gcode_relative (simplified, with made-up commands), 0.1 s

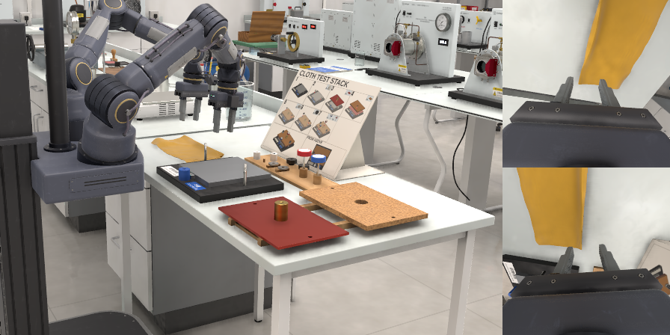R 510 41 87, -11 -2 -99, 97 20 -11, 48. L 480 242 87, -11 -2 -99, -97 -21 11, 48. Base. Camera -484 -1865 593, 48 83 -28, 87 -49 2

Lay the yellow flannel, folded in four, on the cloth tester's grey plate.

T1 G91 G1 X1.8 Y5.5 Z0.1 A0.4 B-0.6 C4.1 S47.7
T2 G91 G1 X-8.1 Y-6.2 Z0.1 A0.2 B-0.6 C4.2 S47.8
